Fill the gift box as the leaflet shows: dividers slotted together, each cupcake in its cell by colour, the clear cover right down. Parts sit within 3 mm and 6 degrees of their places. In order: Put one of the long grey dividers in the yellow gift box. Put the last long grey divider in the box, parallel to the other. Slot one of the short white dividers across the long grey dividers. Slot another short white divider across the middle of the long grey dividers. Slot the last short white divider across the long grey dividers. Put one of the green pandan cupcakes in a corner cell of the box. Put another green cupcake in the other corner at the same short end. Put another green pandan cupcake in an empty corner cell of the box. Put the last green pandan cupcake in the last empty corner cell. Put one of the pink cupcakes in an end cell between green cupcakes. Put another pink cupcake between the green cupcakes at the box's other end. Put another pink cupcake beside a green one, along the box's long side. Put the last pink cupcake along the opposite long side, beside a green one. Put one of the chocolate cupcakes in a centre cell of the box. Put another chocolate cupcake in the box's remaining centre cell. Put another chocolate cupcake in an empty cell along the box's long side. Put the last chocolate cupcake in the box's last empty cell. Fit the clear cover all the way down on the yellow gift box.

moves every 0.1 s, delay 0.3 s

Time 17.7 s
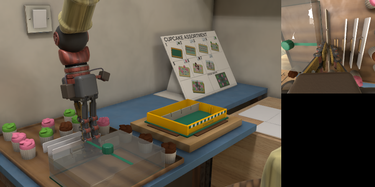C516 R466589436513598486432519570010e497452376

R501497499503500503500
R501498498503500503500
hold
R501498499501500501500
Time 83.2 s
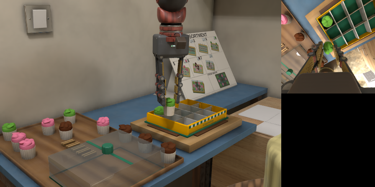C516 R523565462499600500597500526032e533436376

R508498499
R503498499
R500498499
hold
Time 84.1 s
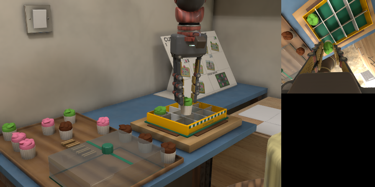C516 R533565463500600500597500526032e539436376

R501522499
R501518499
R500512498
R500507498
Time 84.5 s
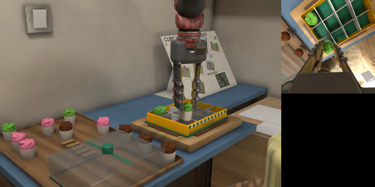C516 R534570463500600500597500526032e539438379

R500505498
R501502498
hold
hold
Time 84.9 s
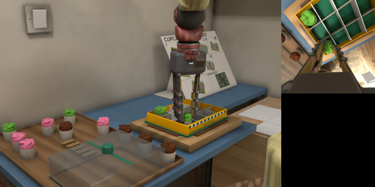C516 R534577463500600500597500526032e539442381

R501499499500500501511
hold
hold
hold
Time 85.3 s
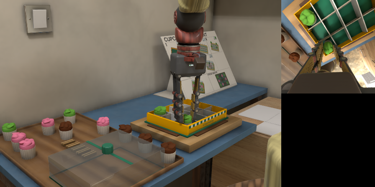C516 R534578463500600500597500526032e539442381

hold
hold
hold
hold
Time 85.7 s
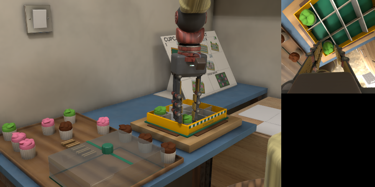C516 R534578463499600500597501526043e539443382

R500491499
R499485499
R491481499
R481482498500499500508
R466486499500497500500
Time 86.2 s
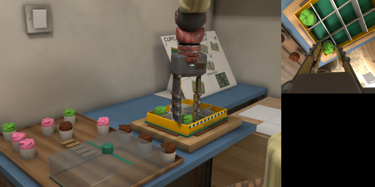C516 R534577463499600500597501526044e539442381

R455491499501496500500
R448494499501496500500
R447495499501496501500
R448496499502496501500
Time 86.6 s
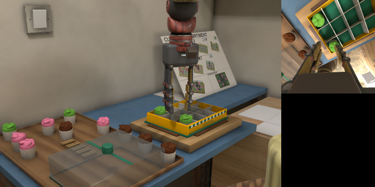C516 R525571463499600500596501528044e535439379

R448497499502495501500
R447498498502495502500
R447498499502495502500
R447498499501495501500
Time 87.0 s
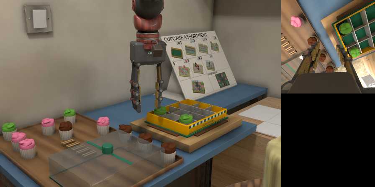C516 R502569463500600502594500533052e524440378

R447498499501496501500
R447499499502496502500
R448498498502495502500
R448497498502495502500
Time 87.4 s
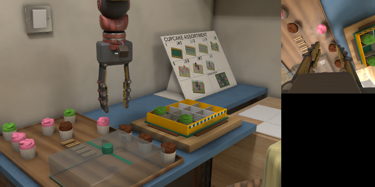C516 R478569463498600504591500541052e512443377

R447498499502495501500
R447499499502496501500
R447499499502496502500
R447498499502495502500
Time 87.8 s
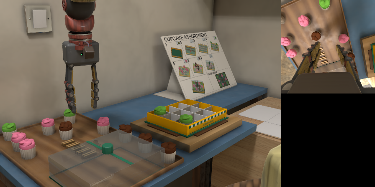C516 R458569463497600506589500546052e501449377

R448498499501495502500
R448499499501495502500
R449500499502496502500
R455502498502497502500
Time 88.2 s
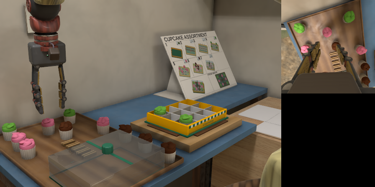C516 R431569463495600508585500553052e489458377

R464503498501497501500
R477504498501498501500
R487505498
R496502499
